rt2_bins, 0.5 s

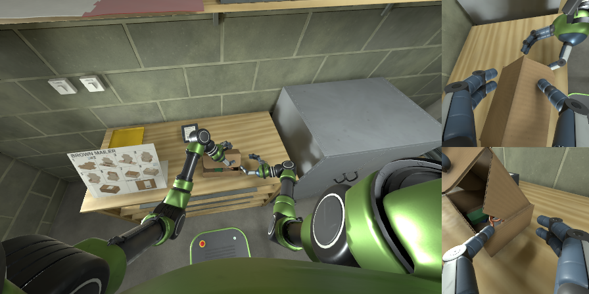R 505 -232 95, 73 59 -34, 65 -75 10, 70, tips 0 -44 145, 12 44 146, -12 42 147. L 522 -129 197, 31 -64 -70, -94 -10 -33, 68, tips 0 47 146, 12 -38 147, -12 -39 146. Base. Head -9 57. Camera 100 -10 926, 54 -8 -84, -15 -99 0

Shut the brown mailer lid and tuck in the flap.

0 128 128 128 128 128 128 116 128 128 128 128 128 128 128 128 128 127 131 102 134 129 150 153 128 122 128 128 128 128 128 128 128 128 128 128 128 128
